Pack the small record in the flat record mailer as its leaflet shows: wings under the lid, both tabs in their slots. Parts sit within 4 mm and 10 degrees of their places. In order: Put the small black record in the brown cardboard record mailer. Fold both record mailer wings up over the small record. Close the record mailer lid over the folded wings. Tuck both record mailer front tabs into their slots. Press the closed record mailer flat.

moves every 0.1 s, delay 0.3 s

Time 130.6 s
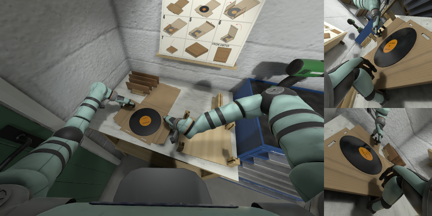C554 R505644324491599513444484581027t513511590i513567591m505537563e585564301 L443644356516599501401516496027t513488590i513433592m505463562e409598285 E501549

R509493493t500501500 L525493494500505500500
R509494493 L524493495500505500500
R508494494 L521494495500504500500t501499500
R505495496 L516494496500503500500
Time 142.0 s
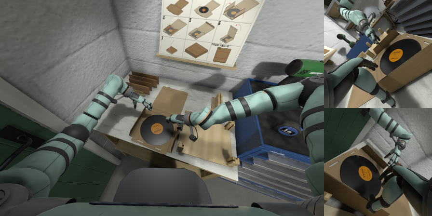C554 R511631317488599507416486552033t514509596i513572598m505537571e597549297 L467631346513599498403514520081t513511603i518411604m503410605e414598288 E501549

Rt500495500m500520501
Rm500508499
Rt499499500
Rt499505501i500496501m500499500 Lt500497501i500501500m500502500
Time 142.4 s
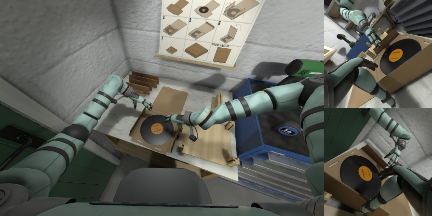C554 R511631317488599507416486552081t514491604i518589604m503584606e597549297 L467631346513599498403514520081t513511603i518411604m503410605e414598288 E501549

R503500496500498500500t499509501i500492501m500495500 L497500493500501500500t500493501i500505501m500505500
R508503493500496499500t500506501 L494503486500503501500t500494501i500505501m500505500
R510504492499495499500i500495500m500495500 L493504482500503501500t500495500i500507500m500505500
R510504492499494499500t500502500i500495500m500495500 L493504482500503501500t500495500i500506500m500505500e493509489
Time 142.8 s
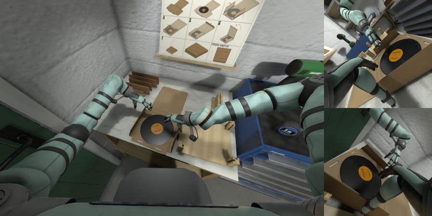C554 R512631317488599507415486551081t513491604i518587605m503589605e597549297 L467631346513599498403514520081t513509604i518412605m503411605e414598288 E501549

R510504492499494498500i500495500m500495500 L492505483500504501500t500495500i500505500m500505500
R510504493500495498500i500495500m500495500 L493505483500504501500t500495500i500505500m500505500
R507507495500497499500t500501499i500495500m500495500 L494506489t500495500i500506500m500505500
R503510497t500504500i500495500m500495500 L496509496t500494500i500505500m500505500
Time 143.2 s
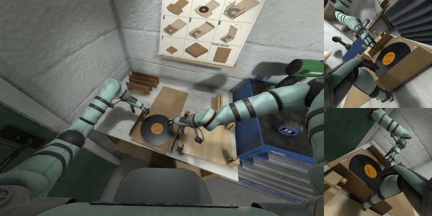C554 R516633314489599505411488544070t513498606i518578605m503582605e600548295 L464633339512599497404512525070t513501604i518421605m503418605e410601283 E501549

R502511499t500505500i500495500m500495500 L498511499t500494500i500505500m500505500
R502510499t500505500i500495500m500495500 L498511500500500501500t500495500i500505500m500505500
R501508499t500505500i500495500m500495500 L499508500t500495500i500505500m500505500
R500504499t500505500i500495500m500495500 L499504499t500495500i500505500m500505500
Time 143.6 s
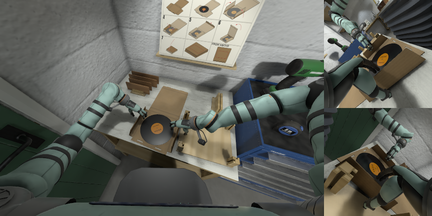C554 R518637312490599504409490541061t513500605i518572605m503576605e601549295 L462637335511599497404511527057t513495604i518427605m503424605e408603280 E501549

R500502499t500505500i500495500m500495500 L499502499t500496500i500505500m500505500
R500502499500500499500t500505500i500495500m500495500 L500502499t500496500i500505500m500505500
R500502499t500505500i500495500m500495500 L500502499500500501500t500496500i500505500m500505500
R500502499t500505500i500495500m500495500 L499502500t500496500i500505500m500505500
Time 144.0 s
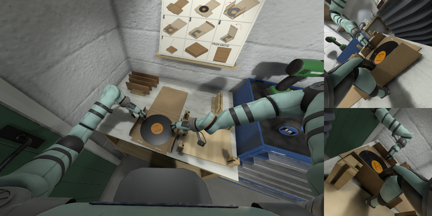C554 R519640312490599504409490541050t513506605i518566605m503570605e601553294 L461641335510599497404511527046t513490604i518433605m503430605e409604279 E501549

R500502499t500505500i500495500m500495500 L499501500t500496500i500505500m500505500
R500502499499500499500t500504500i500495500m500495500 L500501499501500501500t500496500i500505500m500505500
R500501499t500505500i500495500m500495500 L500501499t500496500i500505500m500505500
Ri500495500m500495500 Lt500496500i500505500m500505500
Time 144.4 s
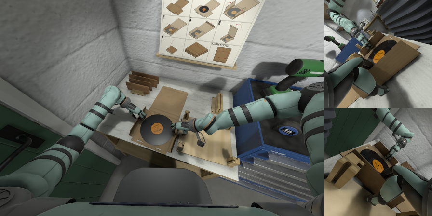C554 R519642312491600504409490541038t513512605i518560605m503564605e600554294 L461642336509600497404510527035t513485604i518439605m503436605e410604279 E501549

Rt501505500i500495500m500495500 Lt500496500i500505500m500505500
Rt501506500i500495500m500495500 Lt500496500i500505500m500505500
Ri500495500m500495500 Lt500496500i500505500m500505500
Rt500507500i500494500m500495500 Lt500495500i500505500m500505500
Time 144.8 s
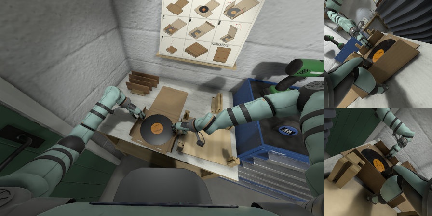C554 R519642312493600503409492541030t512514605i518554605m504558605e600553295 L461643336508600498404509527025t513481604i518445605m503442605e410605279 E501549

Rt500508500i500494500m500495500 Lt500495500i500505500m500505500
Rt500509500i500494500m500495500 L499499500t500495500i500505500m500505500
Rt500510499i500498500m500495500 Lt500495500i500506500m500505500
Rt500511499i500500499m500495500 Lt500495500i500506500m500505500
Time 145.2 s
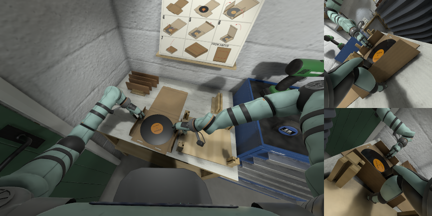C554 R519642312493600503409492541023t512515605i518548606m504552605e599553295 L461643336508600498404509527014t513476605i518451605m503448605e410605279 E501549

Rt500511499m500495500 Lt500495500m500505500
Rm500495499 Lt499495500i500501499m500505500
Rt501510499m500500499 Lt499495500m500504500
Rt501508499 Lt501488495i499510496m500504497
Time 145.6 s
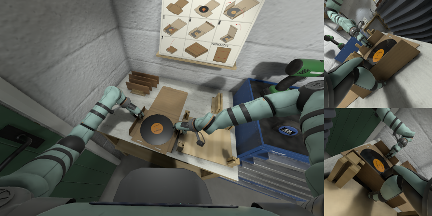C554 R519642312493600503409492541014t512520605i518546606m504546606e599553295 L461643336508600498404509527003t513470605i518456606m503453606e410605279 E501549

Rt501508499 Lt503475487i498519491m501508494
R500500499t500507499 Lt506465477i497526485m501513491
Rt500507499 Lt505466479
Rt500506500 Lm500512493
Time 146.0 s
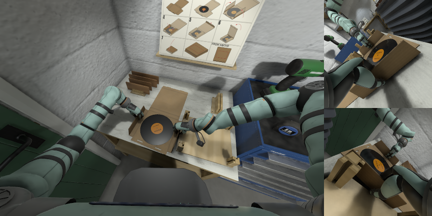C554 R519642312493600503409492541006t512527605i518546605m503546605e599553295 L461643336508600498404509527000t513468605i518457605m503455606e410605279 E501549

Rt500505500
Rt501511496i499493498m500497499 Lt506467480
Rt503524487i499484493m500492496
Rt506534477i498477487m501487493
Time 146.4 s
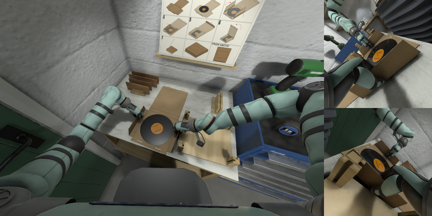C554 R519643312492600503409492541001t512533605i518547605m503546605e600554295 L461643336508600498404509527000t512466604i518458605m505456605e410605279 E501549

Rt506533479
Ri502477487m501487493
Ri499478487
R498499501t505532480 L498498501
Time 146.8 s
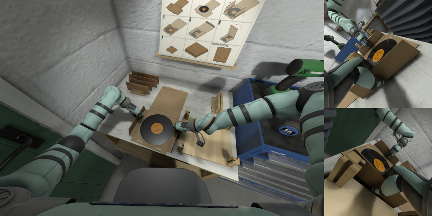C554 R519643312492600503409492541000t512536603i516545605m503546605e600554295 L461643336508600498404509527000t513466604i518458605m505456605e410605279 E501549

R496499506 L496498506500501500500
R493498509500502500500 L495498512500502500500
R490498508500504500500 L494499518500505500500
R489498507501507500500e490504506 L495498521500507500500
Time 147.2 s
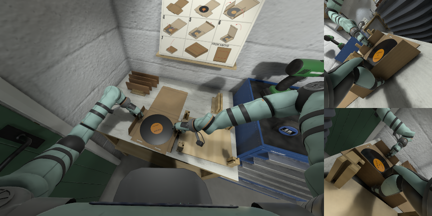C554 R518643313492600503409492541000t514535604i518544605m507545604e599554295 L460643337508600498404509528000t513466604i518458605m505456605e410604279 E501549

R488498505501509500500e491506505 L498498521501508500500
R489497502500508500500e492507504 L500497517501508501500
R490497500499507499500 L502496511501507502500
R491496500499505498500 L505495505502505502500
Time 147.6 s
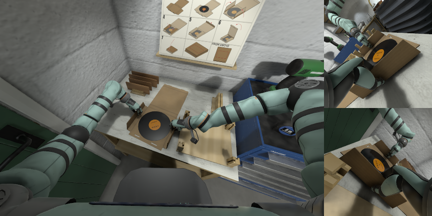C554 R514643317493600504413492548000t514535604i518544605m507545604e596554297 L458643345509600496407509535000t513466604i518458605m505456605e414599287 E501549

R492495502 L506494499502503502500
R492495503499501498500 L507495495501501502500t507467479m499512493
R491495504498500497500t505533479i498480488m497487492 L509495493502500503500
R490494505498499497500 L510496493502500504500
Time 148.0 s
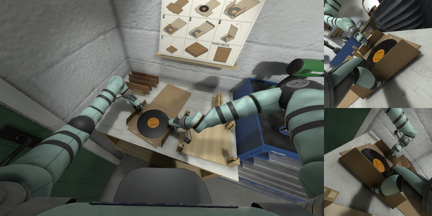C554 R510642317495600503417494556000t514535604i518544604m507545604e592556299 L459642350506600497410507544000t513467604i518459605m505456605e420593294 E501549

R490495506498500496500 L510497493502500504500t507464478i497521487m500509494
R490496507497500495500i498480488m499490494 L510497493502500505500
R490497506497499495500 L510498493503500505500
R492498505498500496500 L508499495502500503500
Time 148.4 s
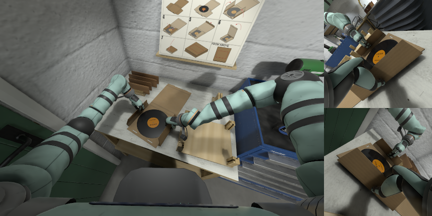C554 R508640319500600499418500557000t513533604i517542604m504543604e586551303 L461640349499600500410499545000t513470604i518461604m504458604e419594293 E501549

R495499503499500498500
hold
hold
hold
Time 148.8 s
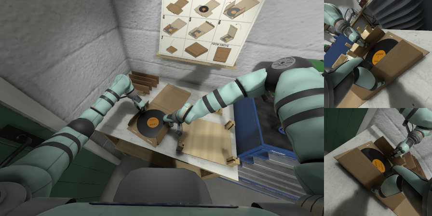C554 R506639320508600495418509557000t513533604i518542604m507543604e576544307 L463639348492600504411491544000t513469604i518460604m505458604e419595293 E501549

R499500500502500503500t502521491i499489495m498494497 L501500498499500497500t504478491i498512494m499506497
R499500499503500505500t500502500i500499500m500499500 L499499499497500495500t500498500i500501500m500501500
R500500499504500506500t500499500i499501500m500501500 L498499499497500495500t500501500i500499500m500499500
R500500498504500506500t500499500i498502500m501502500 L498500499497499495500t500501500i500499500m501498500
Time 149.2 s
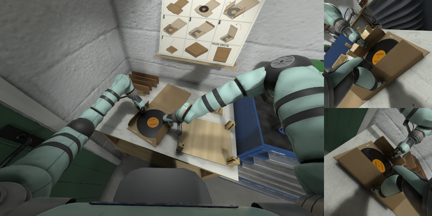C554 R505639321508600495418509556000t513533604i518542604m507543604e575543307 L463639348493600504411492544000t513469604i518460605m505458604e419595293 E501549

R498500499503498505500t500501499i500503500m501503500 L500501501498494495500t500500499i500496501m501497500
R497500499503497504500t501502499i500503500m501503500 L503500504498489495500t501499499i500495500m501497500
R496499499503497504500t501498498i500510500m500509500 L504500504498486496500t500502498i501485500m500491500
R496499499502497504500t501493498i500518500m499513500 L504500504499486496500t500507499i501478499m499486501
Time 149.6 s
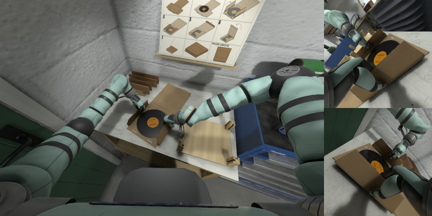C554 R505639320500600500418500557006t513526606i518544604m507544604e582549305 L463639348500600500410500543004t512475605i518460605m505456604e419595293 E501549

R497500499502497504500t501487498i500520501m498514501 L504500505499486496500t500512499i500471496m499485501
R497499499502497503500t501481498i500520501m498517501 L504499505499487496500t501519499i499478499m498483501
Rt501476498i499518501m499517501 L503499502500492498500t501523498i499483501m498482501
R500499499501499501500t500480499i499518500m498521500 Lt500521499i500486502m499479500
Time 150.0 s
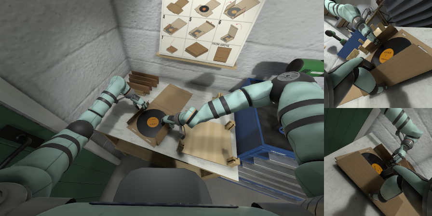C554 R503639320495600503415494553024t513519604i519557604m507555605e585552303 L464640350506600499403506524024t512482604i519445605m506446605e418596291 E501549

Rt499485500i499517499m498522500 Lt500514499i500487501m499479499
Lt500506500i500491500m500484499
Ri500506499 Lt500502500i500493499
hold
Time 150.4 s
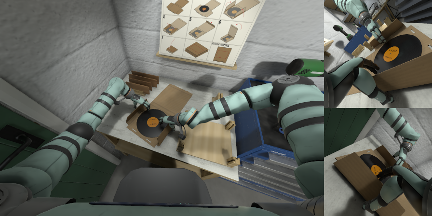C554 R503639320492600504414491550072t513494603i518580606m505577606e586554303 L465640352509600499401509515073t513507604i518420606m504423606e418598289 E501549

hold
R496505500500503499500 L504504499500502501500
R492512502499505498500 L508510499500504502500
R492512503 L509511498501503501500
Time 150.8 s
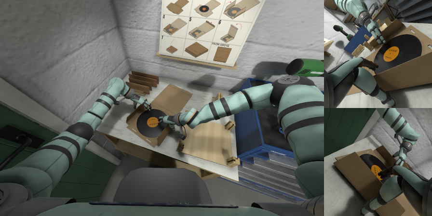C554 R503639320492600504414491550081t513489603i518589604m504589606e586555302 L465640352509600499401509515081t513511603i518413605m504411605e418598289 E501549

R494508503 L507508496
R494503503 L506503494500501500500
R494499502 L506498494
R495497503 L506496495
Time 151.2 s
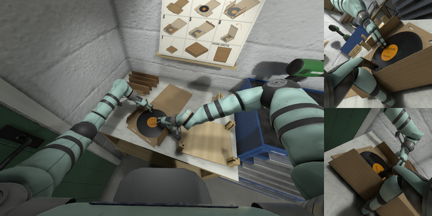C554 R500644321494600503416493554081t513489603i518588604m504589606e582558303 L468644351507600499402507518081t513511603i518413605m504411605e421598290 E501549

R494496503t501503502 L506496495t500498501
R493495504500500499500t501505502 L507496495500499501500
R492495505499500498500t501508503e484489506 L508496494500499502500t501495502
R490497506499500498500t500511504e479487507 L509497492501500503500t502493503
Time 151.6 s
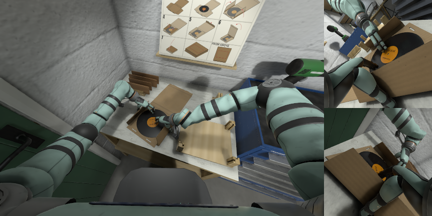C554 R498645323494600503416493554081t513485601i518588604m504589606e580559304 L470644350507600499402507519081t512514602i518413605m504411605e422599289 E501549

R488498506498500497500t500513505e476488507 L511498491501500504500t503491503
R489500506498500496500t500515506e476489506 L511499492501500504500t504490504
R491500506498500497500t500518506 L509500494501500503500t505488504
R495500504t500520507 L506500496t506487505
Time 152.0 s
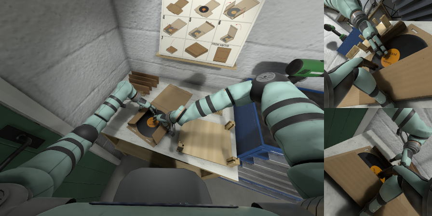C554 R494644325497600502416497554081t513480600i518588604m504589606e574555307 L474644347503600500402503519081t510516601i518413605m504411605e421600288 E501549

Rt500520506 L503499497500499501500t507485505
R500499500501500500500t500518505 Lt508484505
Rt500517505 Lt508483505
Rt499517505 Lt508483505
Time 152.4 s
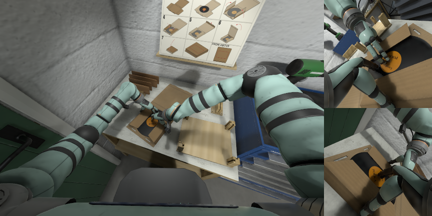C554 R492644327501600498416502555081t513486602i518588604m504589606e566551309 L476644346499600501402499519081t509517601i518412605m504411605e423601288 E501549

R499500500t499517504 Lt508483505
Lt509482505
R499500500t499517504
Lt509482505
